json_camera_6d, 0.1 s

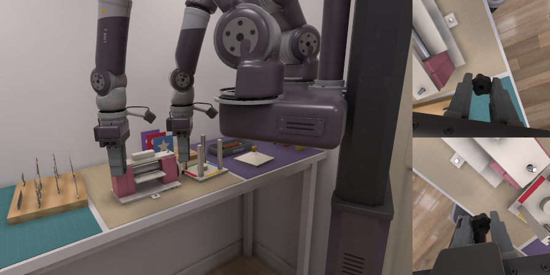R -65 54 805, 2 96 27, 4 -27 96, 27. L -224 80 696, 2 96 28, 3 28 -96, 28. Base. Camera 388, -3 -96 -27
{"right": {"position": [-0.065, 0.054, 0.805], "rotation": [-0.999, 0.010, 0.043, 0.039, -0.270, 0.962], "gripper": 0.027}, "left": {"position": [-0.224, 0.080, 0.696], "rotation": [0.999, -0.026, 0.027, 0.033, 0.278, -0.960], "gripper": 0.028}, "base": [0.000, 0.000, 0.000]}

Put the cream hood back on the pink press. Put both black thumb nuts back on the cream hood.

{"right": {"position": [-0.069, 0.026, 0.800], "rotation": [-0.915, 0.136, -0.381, -0.403, -0.236, 0.884], "gripper": 0.000}, "left": {"position": [-0.228, 0.054, 0.698], "rotation": [0.871, -0.154, 0.467, 0.491, 0.231, -0.840], "gripper": 0.000}, "base": [0.000, 0.000, 0.000]}
